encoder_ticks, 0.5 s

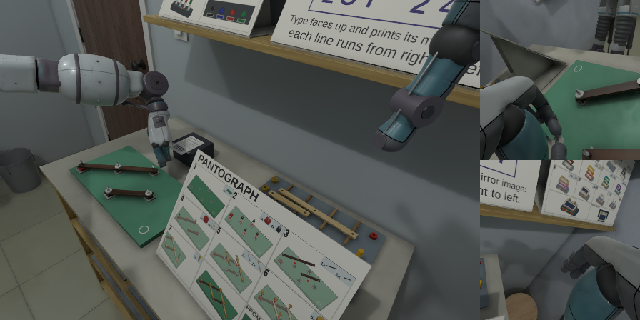R joints 149 38 -81 117 -91 115 -78, 590 -99 522, 0 -1 -100, 87 -50 0, 119, tips 21 -14 152, 30 130 154, 6 130 155. L joints 113 85 -100 87 128 -83 -104, 537 590 75, -1 -2 -100, 15 99 -2, 4, tips 24 -39 134, 27 -73 136, 9 -55 82. Torso joints 433. Base. Camera 334 -136 609, 48 66 -58, 83 -56 6
3743,2482,1126,3374,1007,3358,1160,119,21,-14,152,30,130,154,6,130,155,3335,3017,914,3042,3509,1105,869,4,24,-39,134,27,-73,136,9,-55,82,433,0,0,2048

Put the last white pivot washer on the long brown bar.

3743,2482,1125,3374,1007,3358,1159,119,21,-14,152,30,130,154,6,130,155,3319,3031,918,3016,3513,1095,838,0,25,-44,132,28,-69,134,9,-54,82,433,0,0,2048
